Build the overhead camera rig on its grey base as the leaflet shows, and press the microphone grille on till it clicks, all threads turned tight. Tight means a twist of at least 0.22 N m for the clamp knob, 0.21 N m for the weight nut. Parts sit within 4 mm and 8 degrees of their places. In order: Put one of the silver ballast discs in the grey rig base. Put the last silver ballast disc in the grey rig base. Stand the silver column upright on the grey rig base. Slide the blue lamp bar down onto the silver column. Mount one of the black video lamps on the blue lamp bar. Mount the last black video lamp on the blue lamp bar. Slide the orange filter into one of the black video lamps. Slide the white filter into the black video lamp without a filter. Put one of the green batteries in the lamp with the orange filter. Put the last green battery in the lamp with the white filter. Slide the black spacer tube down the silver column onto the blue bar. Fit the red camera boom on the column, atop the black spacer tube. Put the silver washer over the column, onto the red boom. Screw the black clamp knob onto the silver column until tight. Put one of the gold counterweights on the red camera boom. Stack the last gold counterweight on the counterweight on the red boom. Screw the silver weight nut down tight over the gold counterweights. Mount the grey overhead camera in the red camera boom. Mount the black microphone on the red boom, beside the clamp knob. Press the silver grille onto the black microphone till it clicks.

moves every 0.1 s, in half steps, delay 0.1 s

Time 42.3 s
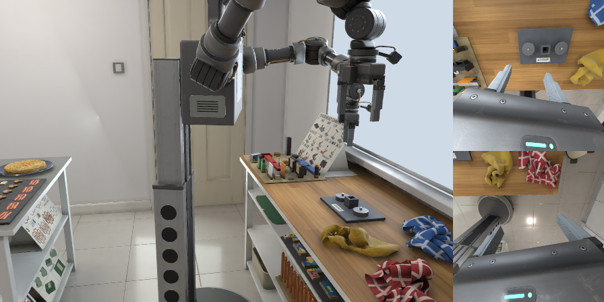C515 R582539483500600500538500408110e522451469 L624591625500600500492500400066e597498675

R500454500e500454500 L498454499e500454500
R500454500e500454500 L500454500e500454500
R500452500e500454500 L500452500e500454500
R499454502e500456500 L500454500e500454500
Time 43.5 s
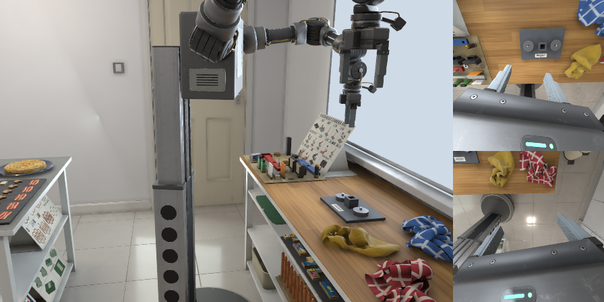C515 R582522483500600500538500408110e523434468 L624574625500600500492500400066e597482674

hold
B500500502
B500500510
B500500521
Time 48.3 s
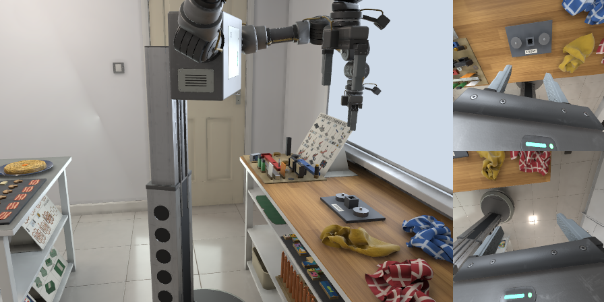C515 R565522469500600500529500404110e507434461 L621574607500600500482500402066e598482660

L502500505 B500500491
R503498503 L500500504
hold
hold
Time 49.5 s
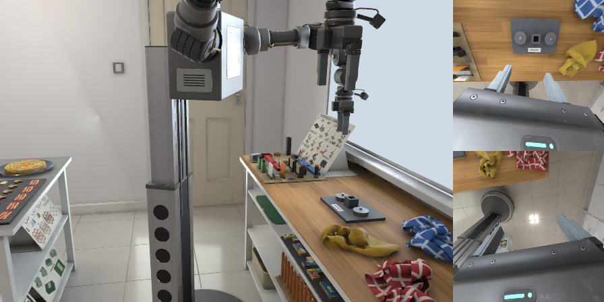C515 R563521468500600500527500404110e502434460 L613583621501600494503494400066e598489679

L462542586488460502500
L466540581488462504492
L469540580488462504500e452528599
L471540581488462504496
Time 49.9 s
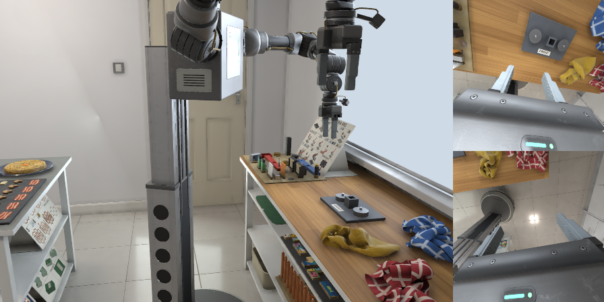C515 R563522467500600500527500404110e502434460 L606591638502599486530486406058e589496701

L474536578488462504500
L475536576487462505496
L476536574486462507500
L476536572486462507497
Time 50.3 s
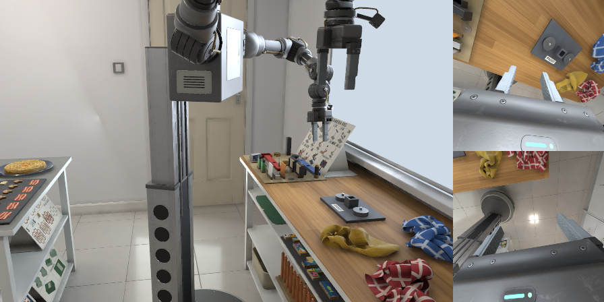C515 R563521468500600500527500404110e502434461 L601599654504597478555479419050e577502719

L479536571488462508500
L478538573488462508496e437510554
L478536573488462508500
L476538574487462510496
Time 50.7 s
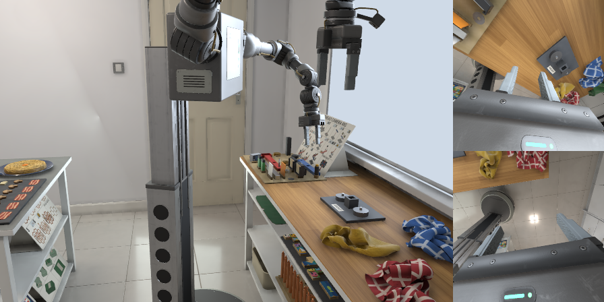C515 R563521468500600500527500404110e502433460 L597606668505595471576477439043e564504730

L475538572487464510500
L474538574485464511496
L472538573485464511500
L467540573486464512495
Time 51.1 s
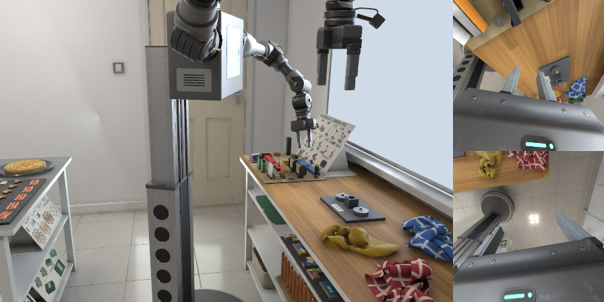C515 R563521468500600500527500404110e502434460 L591614683506593463590479462035e552506738

L463542573486464514500
L458544576486464514500
L451544575488464514500
L446546573487464516500
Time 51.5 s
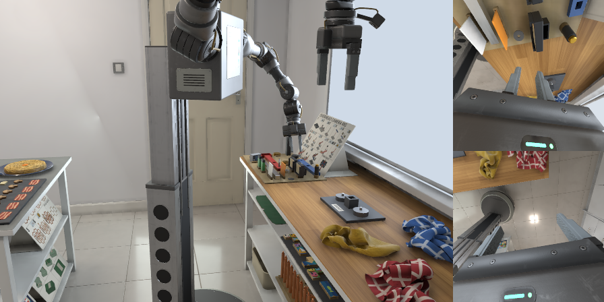C515 R563521468500600500527500404110e502434460 L583623698508589456598486488030e544508741

L436550571485466515500
L427552567485468515500
L423552561488472514500
L424550553491478511500
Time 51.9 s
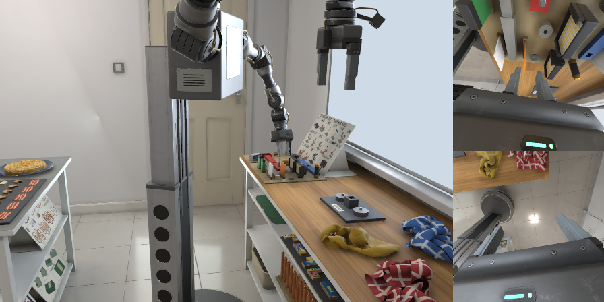C515 R563521468500600500527500404110e502434460 L571632710509586450599495509030e541511742

L437544537495488507500
L453536524
L475526509
L487518505e508516492
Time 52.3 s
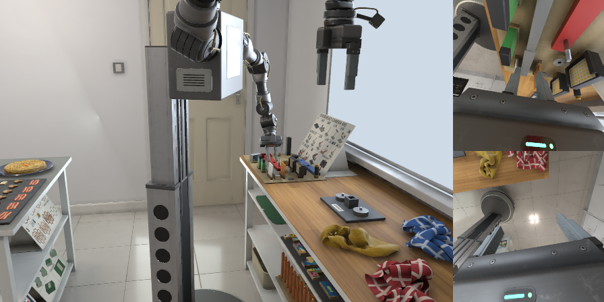C515 R563521468500600500527500404110e502434460 L559641718509585447599500517030e539518741

L497510501
hold
hold
hold
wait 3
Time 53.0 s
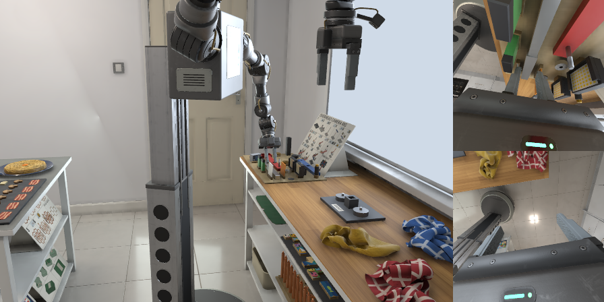C515 R563521468500600500527500404110e502434460 L559642718509585448599500517030e540520740

hold
L502526501
L502554501
L500564500
L499554502502500501500
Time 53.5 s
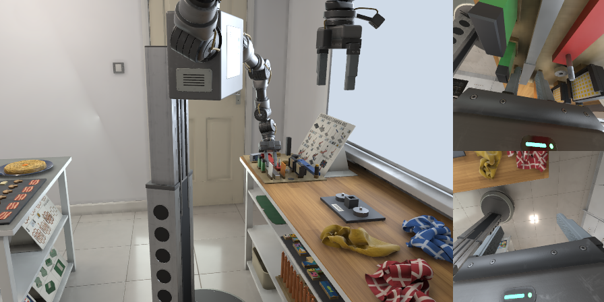C515 R563521468500600500527500404110e502434460 L559650718509585447599500516030e542528737

L500532500
hold
hold
L500498500500500500496
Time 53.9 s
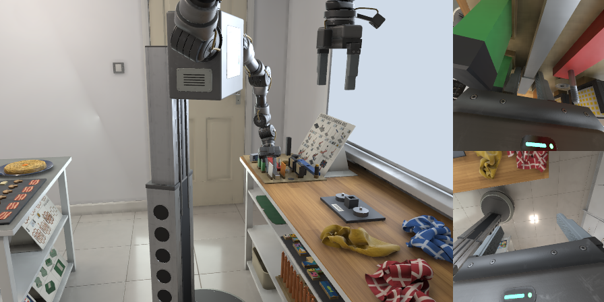C515 R563521468500600500527500404110e502434460 L559654718509585448599500516030e542533735

hold
hold
hold
L500500500501500498473
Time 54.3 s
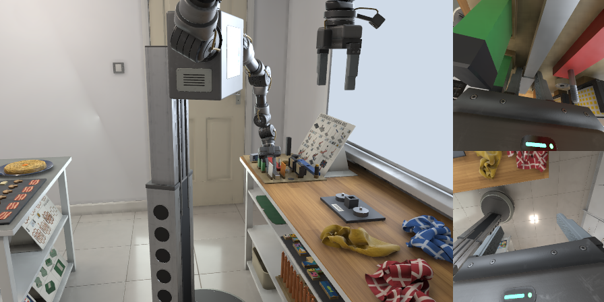C515 R563521468500600500527500404110e502434460 L559654718508585448599500516026e542533735

hold
hold
hold
hold
L501472498
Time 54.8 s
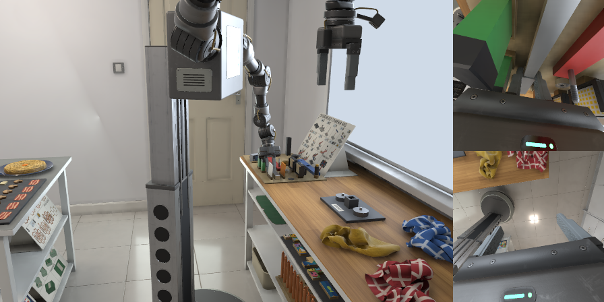C515 R563521468500600500527500404110e502434460 L559654718509585448599500516023e541533735

L504444495
L511424485
L518416468
L532416448
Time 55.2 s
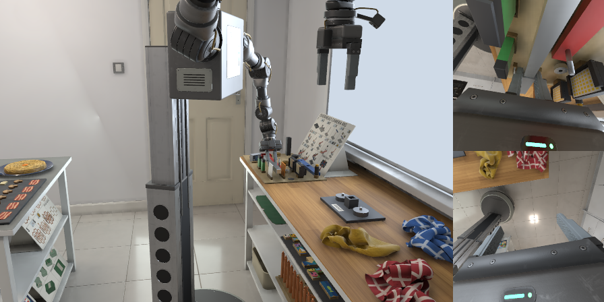C515 R563521468500600500527500404110e502434460 L561641715509585449599499517023e541518740

L543424433
L549438423498504499500
L550450421498508495500
L546464430496518488500
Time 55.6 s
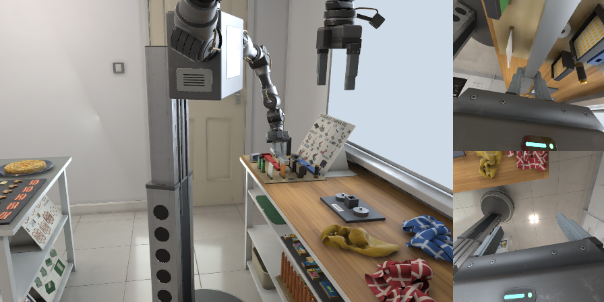C515 R563521468500600500527500404110e502434460 L569630703509585449599499515023e540510743

L536474445497528481500
L530480454497534477500
L527484457497532477500
L527486457497532477500
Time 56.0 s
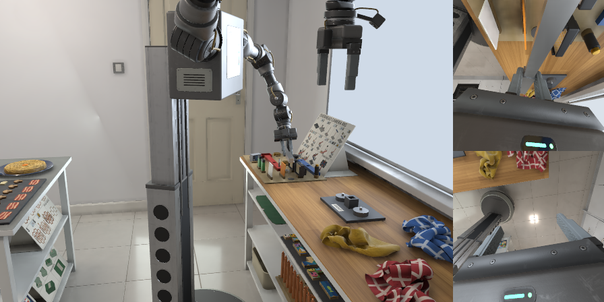C515 R563521468500600500527500404110e502434460 L577625690510583445598484493023e543510742

L523486460499532476500
L522486462499532476500
L525488461497532475500
L524490462497532475500
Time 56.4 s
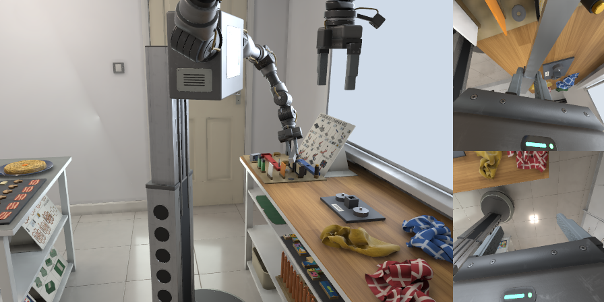C515 R563521468500600500527500404110e502434460 L581622683510581442592470474023e545511740

L523490464498532473500
L521490465498530473500
L521490465497530475500
L520490467499530476500
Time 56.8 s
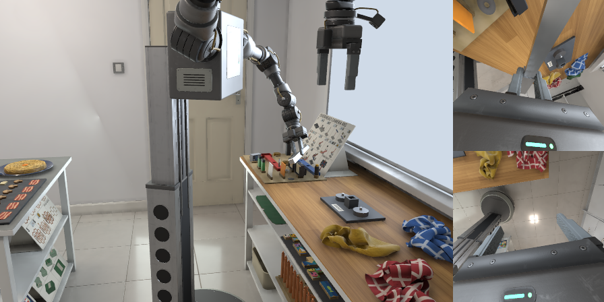C515 R563521468500600500527500404110e502434460 L586621675511578438575452454023e549513738

L523490466498530473500
L521492465498530473500
L520492467498530473500
L520492467499528471500
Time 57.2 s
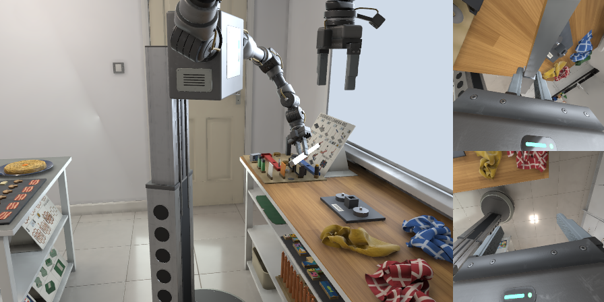C515 R563521468500600500527500404110e502434460 L591619668511575435553440440023e553515736

L519492469499528471500
L519492469499528471500
L519492469498528473500
L520492467499528471500
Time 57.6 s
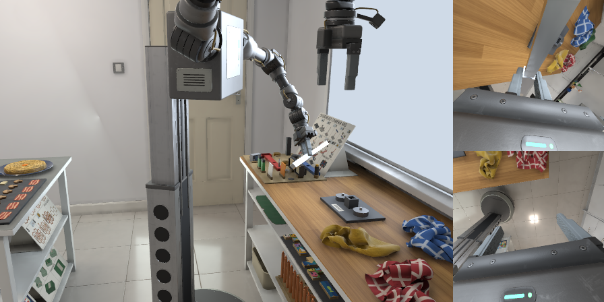C515 R563521468500600500527500404110e502434460 L594618663513573432531432433023e555516734

L520492467499528471500
L520494467499528471500
L519494469499528471500e525504482
L519494469500528470500
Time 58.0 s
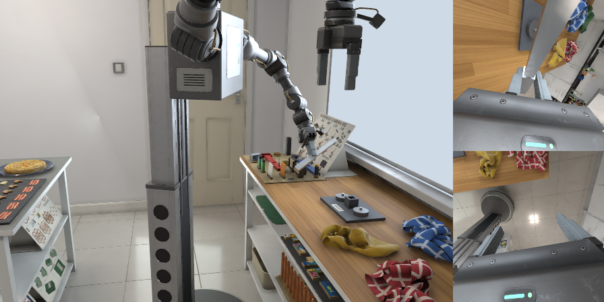C515 R563521468500600500527500404110e502434460 L599618656513570429503429430023e559517731

L519492469500526470500
L518494466500526470500
L520494467499526471500
L520494467498526469500
